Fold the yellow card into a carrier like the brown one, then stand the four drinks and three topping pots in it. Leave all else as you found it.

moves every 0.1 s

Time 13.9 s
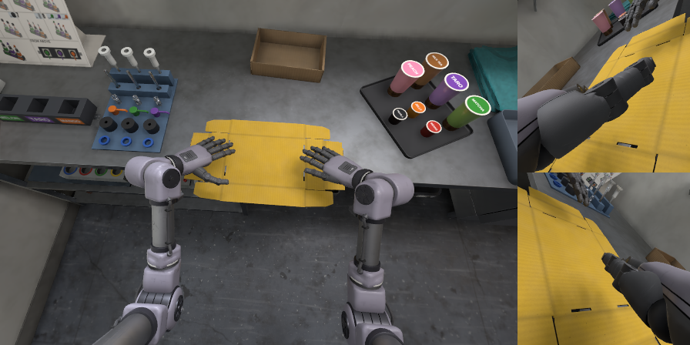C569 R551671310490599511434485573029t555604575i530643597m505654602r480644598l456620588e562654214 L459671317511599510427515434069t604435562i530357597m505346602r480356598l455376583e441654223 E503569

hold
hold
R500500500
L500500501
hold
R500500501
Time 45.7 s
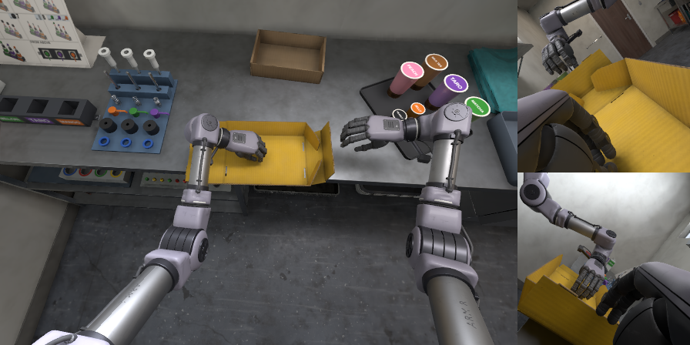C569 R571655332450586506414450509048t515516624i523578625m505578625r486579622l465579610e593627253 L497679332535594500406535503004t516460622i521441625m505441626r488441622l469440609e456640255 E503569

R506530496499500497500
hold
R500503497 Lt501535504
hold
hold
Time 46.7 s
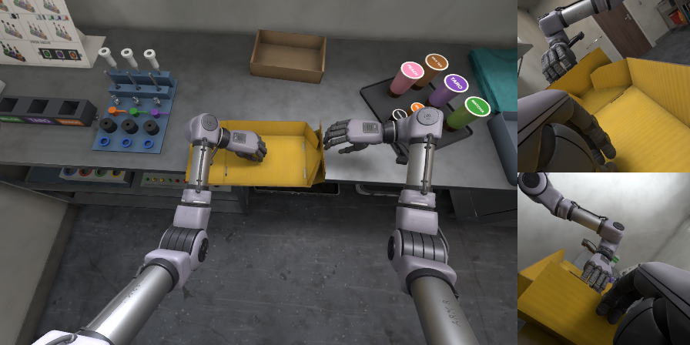C569 R558660333453588506413452509048t515515624i523578625m505578625r486579622l465579610e585632253 L497679332535594500406535503004t516460623i521441625m505441626r488441622l469440609e456640255 E503569

R462495497
R461500498
R461505498
R466509497499499497500
R473512497499498494500
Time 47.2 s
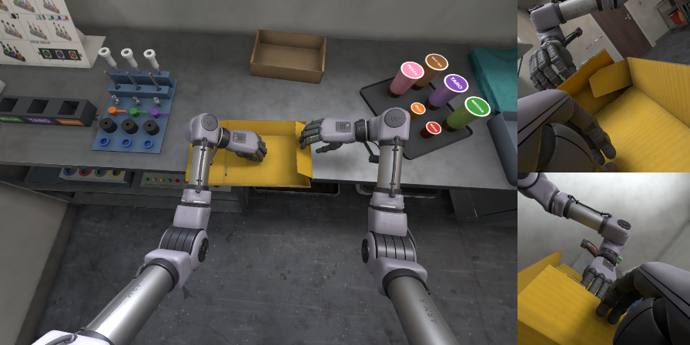C569 R540661333455589505411455509047t515515624i523577625m505578625r486579622l465579610e573637252 L497679332535594500406535503004t516460623i521441625m505441626r488441622l469440609e456640255 E503569

R481514498499497491500i500502501
R488515498499497490500
R493516497499497489500
R494518497499498490500 Lt500536503
R492517498499499491500 Lt500536503
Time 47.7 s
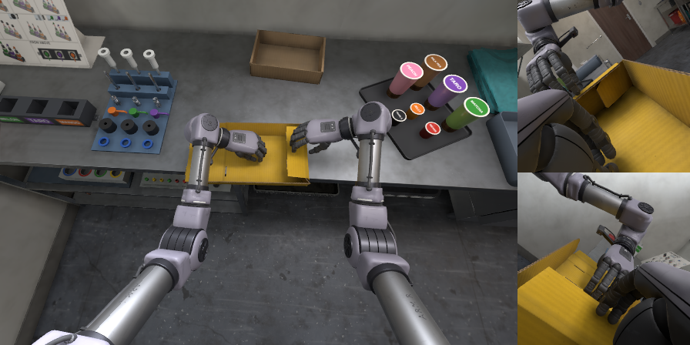C569 R536665334467595502406467504048t515515624i523578625m505578625r486579622l465579610e562636256 L497679332535594500406535503005t516461623i521441625m505441626r488441622l469440609e456640255 E503569

R490515499499501493500m500500501
R492513498500501501500
R496512496500501509500i500502501m500502502
R500511495500501515500
R500508495500501516500i500504501m500503502 Lt499535504
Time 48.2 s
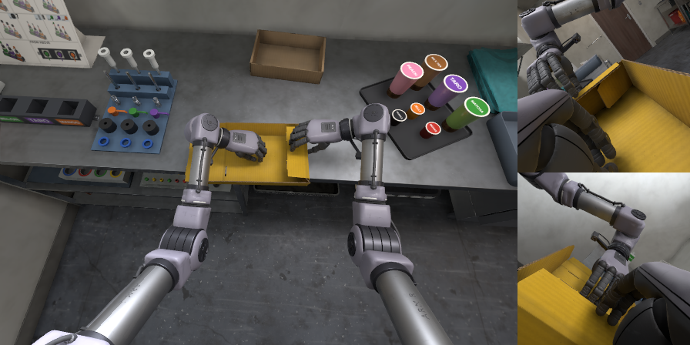C569 R535666335456590502410456504050t514513624i523579626m505577625r486579622l465579610e564636256 L497679332535594500406535503005t516461622i521441625m505441626r488441622l469440609e456640255 E503569

R499506495500501506500t501503500i500501500m500504502 Lt499536504
R496506496499501494500t501504500i500499499
R494507496499500487500
R494508496499500484500t501503500l500501500
R495511496498501483500t501507500i500497500m500499501r500496500l500498500 Lt499535505
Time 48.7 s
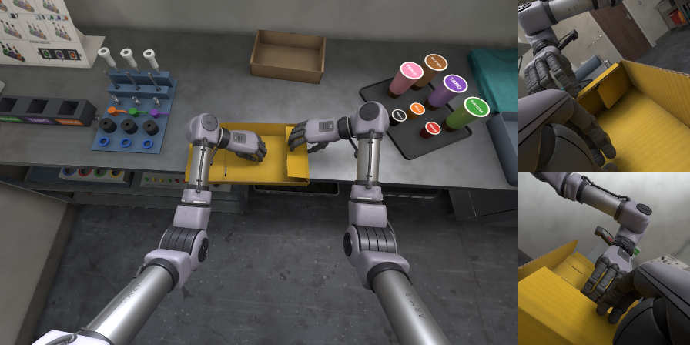C569 R534665335467595503406467503050t515514624i523579625m505578624r486578622l465580610e562636256 L497679332535594500406535503005t516461622i521441625m505441626r488441622l469440609e456640255 E503569

R496514496498501482500t500508499i500496500m500498501r500495500l501494500 Lt499534505
R498517495498501482500r500495500
R499519495498501482500 Lt499535503
R500517494498501487500t500508499i500496500m500499501
Rt501509499i500495500m500498501r500499500 Lt499536502
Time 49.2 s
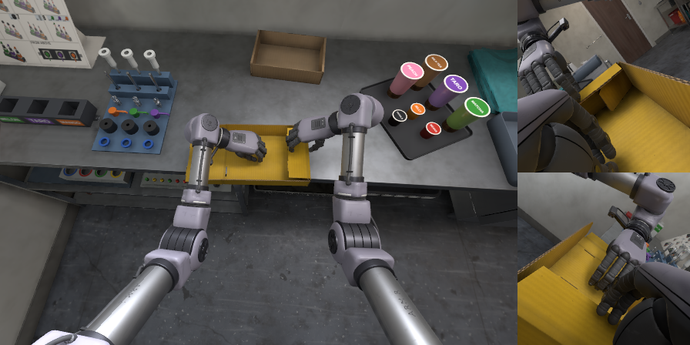C569 R535665335488599502401488503047t515515624i523578624m505577623r487573622l466574610e553635258 L497679332535594500406535503003t516459623i521441625m505441626r488441622l469440609e456640255 E503569

R501519494t501508499i500496501m500499501
R501519494499502495500t500507499 Lt499535503
Rt500506500 Lt499535504
Rt500505500i500497501
Rt501504500m500499502
R501519494499501496500t501503500i500498501m500500502 Lt498535505
R499518494499501502500t500502500 Lt498536505
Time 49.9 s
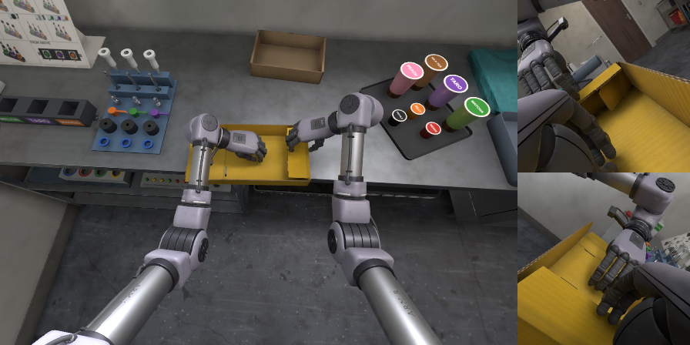C569 R534665335488599501401488504048t515515624i523578624m505577623r487572622l466574610e553635258 L497679332535594500406535503004t516461622i521441625m505441626r488441622l469440609e456640255 E503569

R498516494500501508500i500499501
R498514494500502511500t500502500 Lt498537504
R498512494500501513500 Lt498537503
R499509494500501514500t501505500i500500501
R500506494500500515500t501508499i500499500 Lt498537503
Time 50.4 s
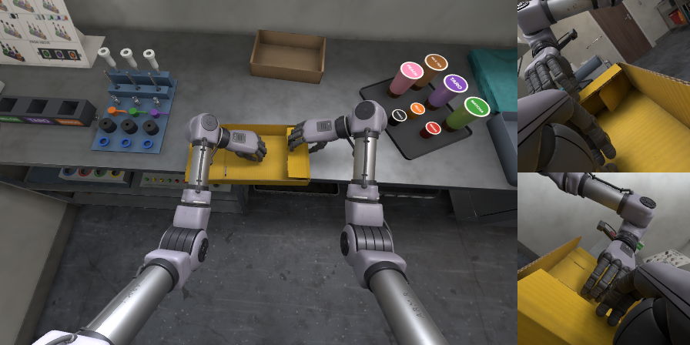C569 R534666335467594502406467504050t514511625i523577625m505575624r487572622l466574610e561636257 L497679332535594500406535503005t516461623i521441625m505441626r488441622l469440609e456640255 E503569

R501504494500500515500t501513499i500496500m500500501 Lt498537503
R500503495500500513500t502511499i500497500
R496505495500500503500m500499500
R494506495499500493500t502508500i500501500
R492507495498500487500t502506500
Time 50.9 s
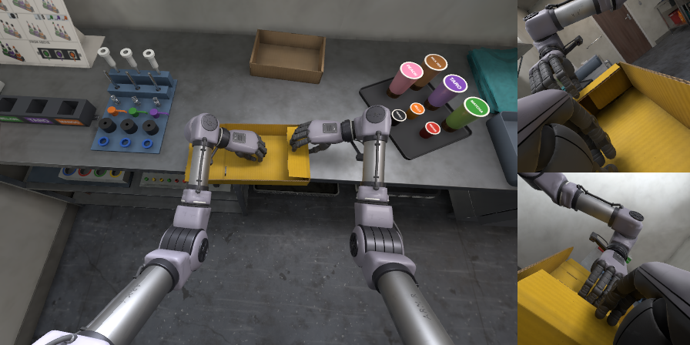C569 R535666335458591503409458504048t514513624i523574625m505576625r487572622l466574610e565636256 L497679331535594500406535503006t515462623i521441625m505441626r488441622l469440609e456640255 E503569

R492508496498500485500t502505500i500502500m500501500
R494508496499500484500i500502500
R496510495498501484500t501505500
R498510495498501484500t501504500
R499509495498500485500 Lt499537503
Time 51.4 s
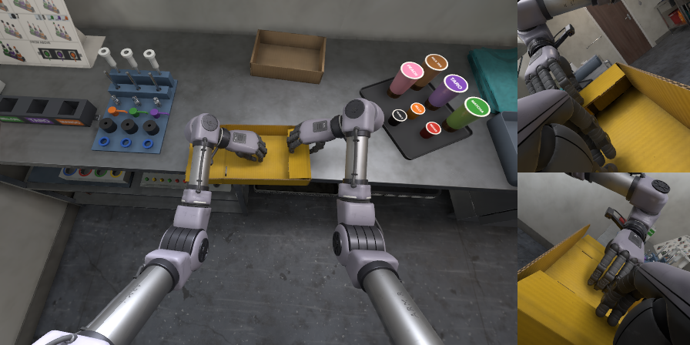C569 R535668335484599502402484505048t514513624i523577625m505575624r487572622l466574610e555636257 L497679331535594500406535503005t515461623i521441625m505441626r488441622l469440609e456640255 E503569

Ri500501500
R500506495499500496500 Lt499538503
R500505495
hold
Rm500501501
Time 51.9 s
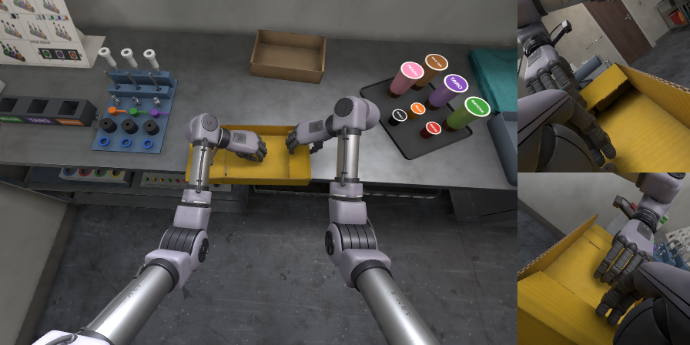C569 R535669335492600501400492505048t515514624i523577625m505577624r487572622l466574610e551635258 L497679331535594500406535503005t515461622i521441625m505441626r488441622l469440609e457640255 E503569

hold
Lt500537504
R501506494499499499500t501507499i500497500m500499500
R504512489499497498500t502520497i499490499m500496500 Lt500536504
R507517486499496497500t502521496m500495499
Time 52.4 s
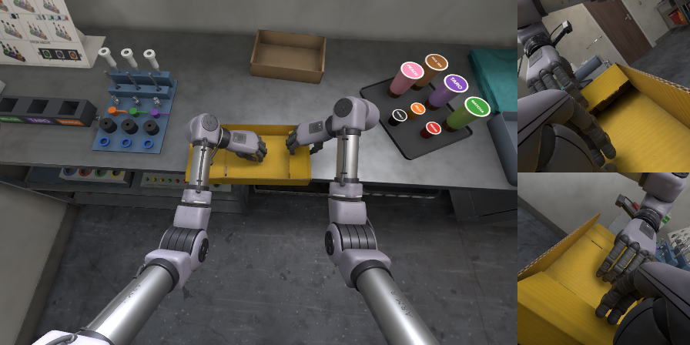C569 R536670334494600501400494504042t515518624i523575625m505577625r487572622l466574610e551635257 L497679331535594500406535503005t516461622i521441625m505441626r488441622l469440609e457640255 E503569

R507519487499498496500t502517497i499491499m500493499r500498500l501498500
R504518491499499496500t502511499i499492499m500493499r500496500l501495500 Lt500535505
R501517493t502509499i499490498m500493499r500495500l501495500
R501515494499500498500t501510498i499492498m500496500r500496500l501495500 Lt500535504
R501513494t501513497i499492499m500496500r500496500l501496500
